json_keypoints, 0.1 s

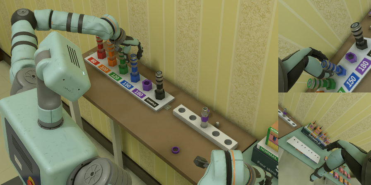R 317 -471 329, 0 0 -100, 100 0 0, 81, tips 13 -10 103, 18 89 104, 3 90 105. L 526 338 123, -2 0 -100, -100 1 2, 33, tips 13 -17 105, 20 -62 106, 6 -62 106. Base. Camera -212 -875 1237, 39 63 -67, 82 -57 -5
{"right": {"points": [317.2, -471.0, 449.1, 266.6, -470.8, 329.2, 367.2, -470.7, 329.0], "thumb": [12.6, -10.3, 103.3], "index": [17.8, 89.0, 104.3], "middle": [3.4, 89.6, 105.3]}, "left": {"points": [528.0, 338.4, 243.1, 499.7, 338.4, 123.5, 552.6, 337.8, 122.7], "thumb": [12.6, -16.6, 104.8], "index": [20.2, -62.0, 105.8], "middle": [5.7, -62.3, 105.8]}, "base": [0.0, 0.0, 0.000]}

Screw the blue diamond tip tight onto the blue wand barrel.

{"right": {"points": [317.1, -470.9, 449.1, 266.6, -470.8, 329.2, 367.2, -470.7, 329.0]}, "left": {"points": [528.4, 338.9, 244.5, 504.0, 326.5, 124.6, 551.5, 350.6, 124.3], "thumb": [12.7, -16.2, 104.9], "index": [20.2, -62.1, 105.8], "middle": [5.7, -62.6, 105.8]}, "base": [0.0, -0.1, 0.000]}
